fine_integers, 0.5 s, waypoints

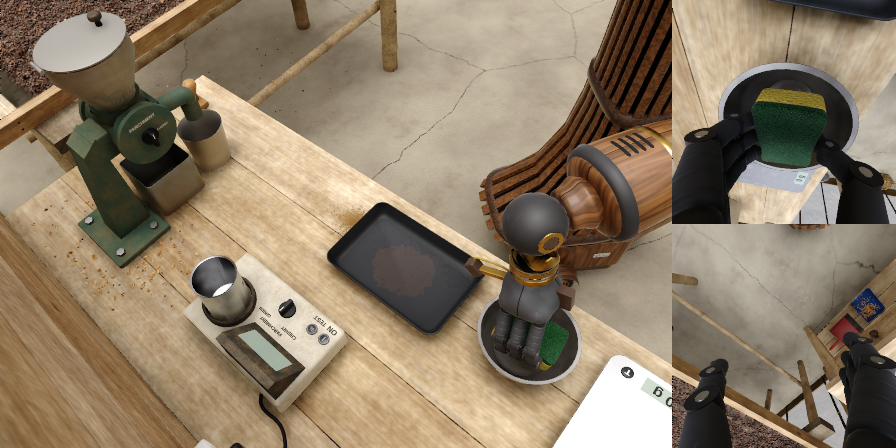R 698 -237 245, 0 0 -100, 0 100 0, 126, tips 0 -75 145, 23 74 147, 0 74 147, -23 74 147. L 379 723 82, -12 21 -97, -65 -75 -9, 54, tips 0 38 145, 23 -34 147, 0 -34 147, -23 -33 147. Camera 600 1012 841, 7 -57 -82, -99 4 -12
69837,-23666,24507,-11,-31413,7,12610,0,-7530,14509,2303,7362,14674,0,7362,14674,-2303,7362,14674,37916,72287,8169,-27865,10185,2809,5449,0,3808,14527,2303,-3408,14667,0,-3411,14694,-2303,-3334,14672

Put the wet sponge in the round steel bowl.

69667,-23845,24467,-44,-31407,3,12610,0,-7528,14510,2303,7360,14675,0,7360,14675,-2303,7360,14675,37980,72178,5732,-27864,10224,2748,3940,0,3529,14487,2303,-3176,14597,0,-3262,14674,-2303,-3223,14577
